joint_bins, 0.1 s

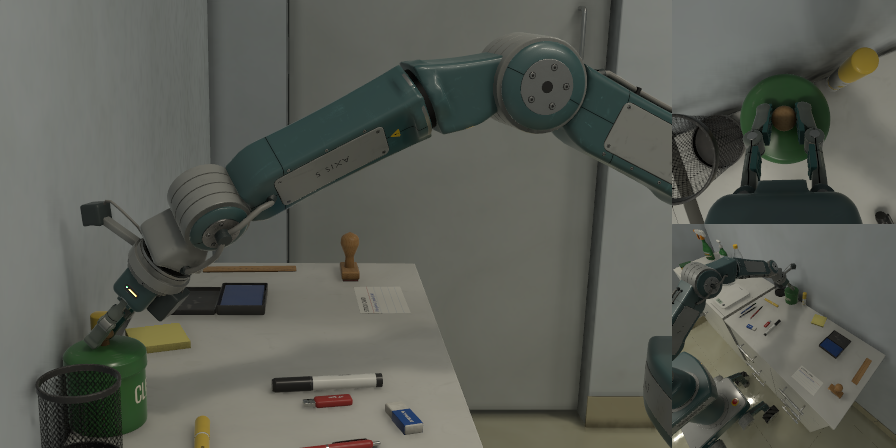R joints -11 55 61 143 -32 55, 792 79 106, 62 -21 -76, -32 -95 1, 19. Base. Camera 562 1057 482, -2 -97 -25, -100 2 1

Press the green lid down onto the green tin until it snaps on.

128 128 128 128 128 128 37 128 128 128
